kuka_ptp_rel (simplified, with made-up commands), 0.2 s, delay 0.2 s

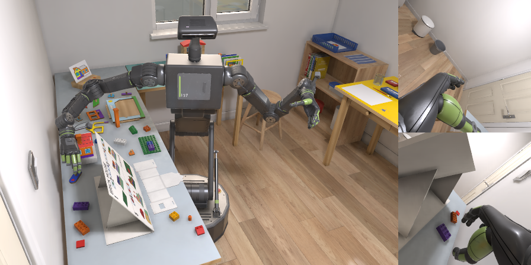R joints -24 69 24 90 109 -41 -58, 453 -517 147, 38 1 -93, 82 47 34, 57, tips 15 11 124, 23 83 125, 7 83 125, -10 41 66, -22 39 59. L joints -10 40 69 121 89 -80 82, 352 466 387, 67 -74 -5, -68 -64 35, 96, tips 15 12 123, 21 -106 124, 4 -106 125, -13 -107 122, -28 -104 102. Torso joints 395. Base. Camera 1574 -29 1109, -83 3 -56, 2 100 3

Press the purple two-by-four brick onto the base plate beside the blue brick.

R: PTP_REL {A1 13.72, A2 -2.96, A3 -13.59, A4 -6.05, A5 -5.05, A6 -0.15, A7 6.23}
R: GRIP(57.7)
SET_base({forward -0.1, left 0.0, turn_left -0.05})
